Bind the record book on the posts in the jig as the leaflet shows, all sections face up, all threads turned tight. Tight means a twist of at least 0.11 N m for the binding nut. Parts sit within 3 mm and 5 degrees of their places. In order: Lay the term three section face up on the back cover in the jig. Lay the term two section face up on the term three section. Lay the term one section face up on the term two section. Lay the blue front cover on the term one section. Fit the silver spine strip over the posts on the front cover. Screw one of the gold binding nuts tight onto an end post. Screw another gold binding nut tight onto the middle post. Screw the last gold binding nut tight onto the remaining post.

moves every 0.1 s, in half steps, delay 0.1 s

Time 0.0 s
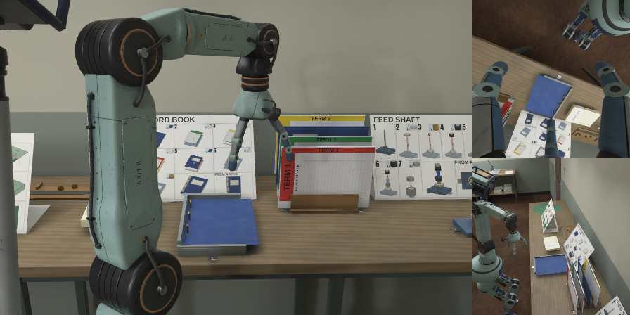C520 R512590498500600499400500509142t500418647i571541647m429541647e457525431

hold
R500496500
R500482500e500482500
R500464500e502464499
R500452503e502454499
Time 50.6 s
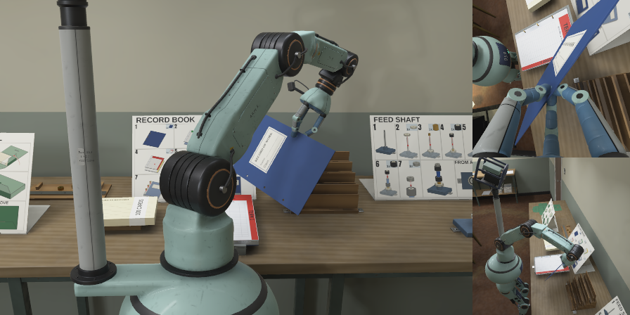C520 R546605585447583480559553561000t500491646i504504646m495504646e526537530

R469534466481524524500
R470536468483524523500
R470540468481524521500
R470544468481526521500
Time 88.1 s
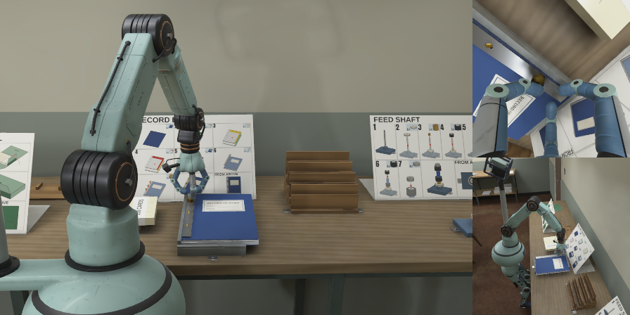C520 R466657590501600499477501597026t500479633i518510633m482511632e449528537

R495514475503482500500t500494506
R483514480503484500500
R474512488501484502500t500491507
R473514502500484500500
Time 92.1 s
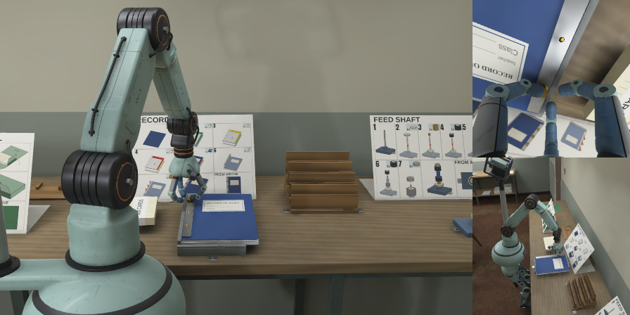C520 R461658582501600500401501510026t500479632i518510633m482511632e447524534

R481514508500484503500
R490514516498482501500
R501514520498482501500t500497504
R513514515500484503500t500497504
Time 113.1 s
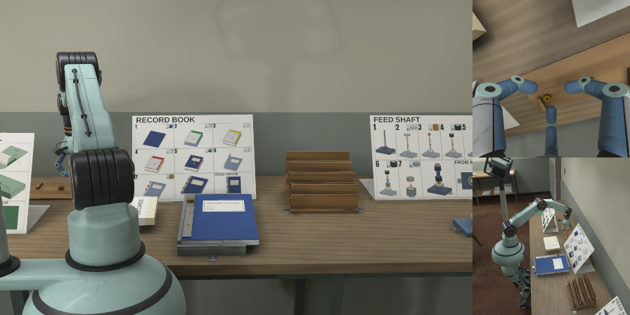C520 R365654619503600496434505575046t500468633i527515632m474515632e400552550

R420532539507466505500
R435532532505468503500
R459526519503476503500
R479520510503484503500
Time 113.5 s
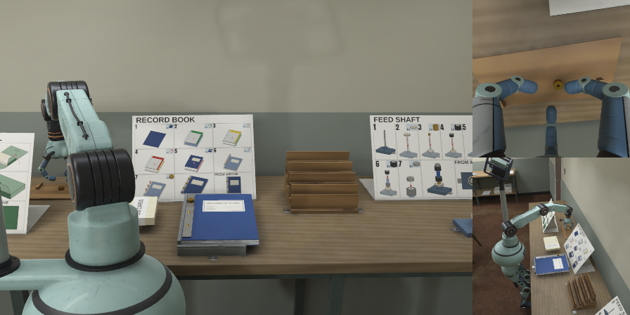C520 R349661626501600499418501557046t500468633i527515632m474515632e391572554

R493512504501492502500
hold
hold
hold
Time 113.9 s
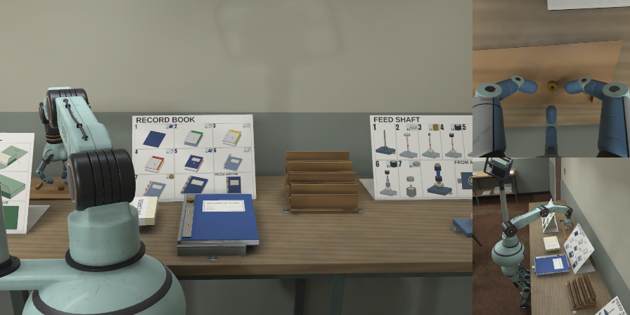C520 R348663627500600500415500552046t500468633i527515632m474515632e389577554

hold
R500514503t500504500i496498500m504498500
R500528506
R500532506i496498500m504498500
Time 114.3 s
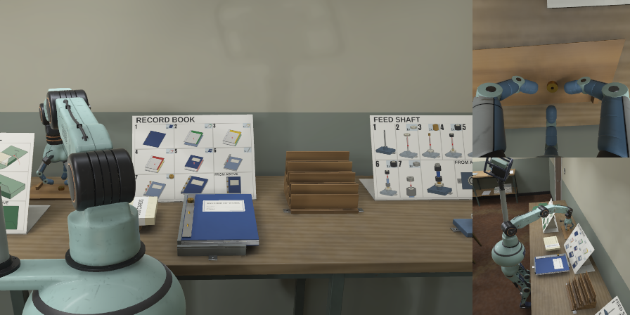C520 R348665627500600500415500553042t500470633i525514632m475515632e389578554

R500526503t500506500i496498500m504497500
R500522500i496498500m504497500
R500520500i496498500m504497500
Rt500503500i496498500m504498500
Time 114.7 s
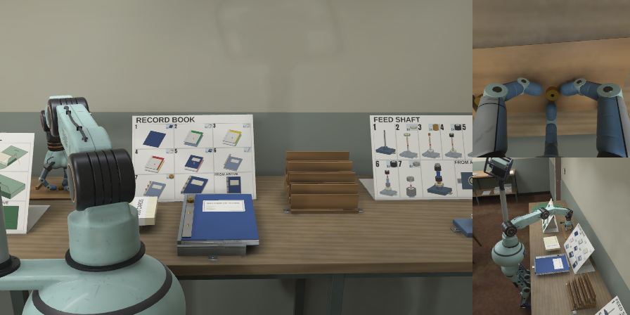C520 R348670628500600500415500553031t500477633i521512632m480511632e389583555

Rt500503500i496498500m504498500
Ri496498500m504498500
Rt500503500i496498500m504498500
Rt500503501i496498501m504498501
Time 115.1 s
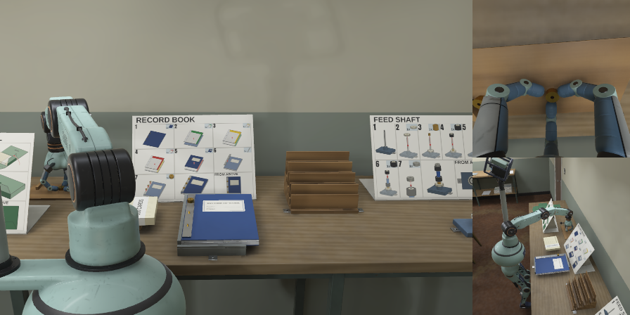C520 R348671628500600500415500553022t500480632i516510632m484509632e389584555

Rt500504501i496498501m504498501
Rt500504500i496497500m504498500
R500504500t500500499i499499499m501500499
Rt500502498i496497497m504498497
R500498500t500504497i493496495m507496495
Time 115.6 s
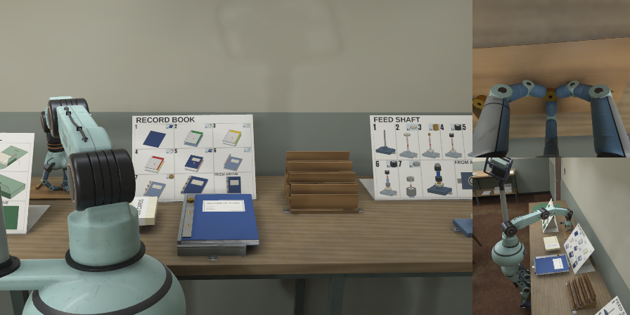C520 R348671628500600500415500553016t500483633i513508633m487507633e389584555

R500490500500498500500t500506496i492495494m508495494
R502476499501496502500t500506497
R507468496500492503500
R528468490497482503500m507496495
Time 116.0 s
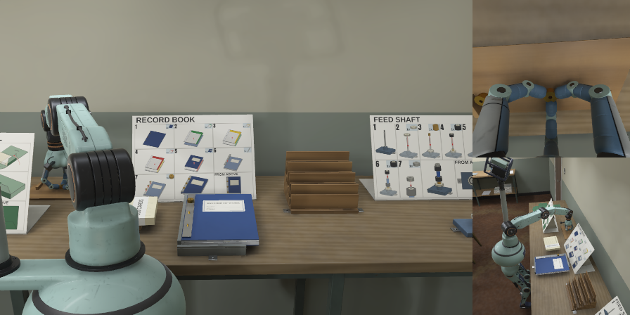C520 R348668628500600500414500551014t500483631i513507632m488507632e389581555

R553472482495472504500
R576472472495466504500
R591476462495466504500
R598480458495466504500
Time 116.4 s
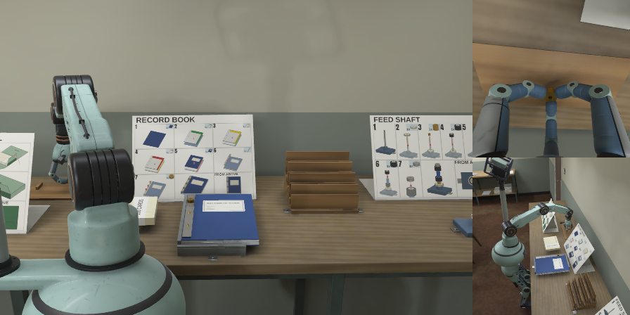C520 R358662624497600498406498535014t500483632i513507632m488507632e396565554

R599482456494468502500
R599482456496468501500
R597484454496468501500
R596486453497470503500
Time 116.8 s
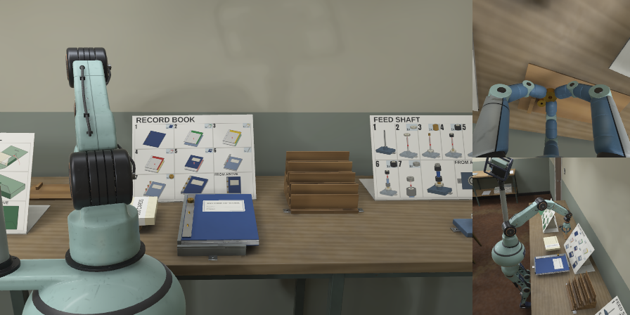C520 R379658615496600494401496511014t500483632i513507632m488507632e407548550

R593488452498470501500
R594488450500468500500
R594488447500468500500
R594488447500468500500
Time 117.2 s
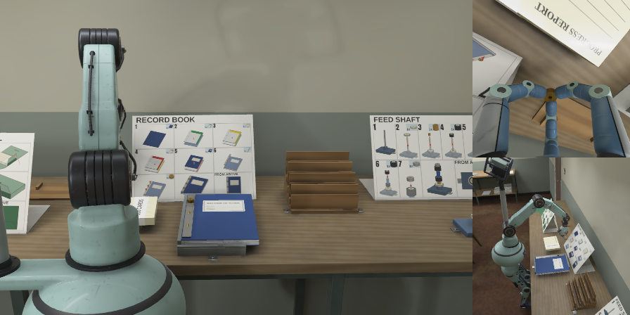C520 R400655604495600492401494487014t500483632i513507632m488507632e418536545

R592490445501470502500
R591492444503470500500
R593492442502470499500
R588492443502470499500
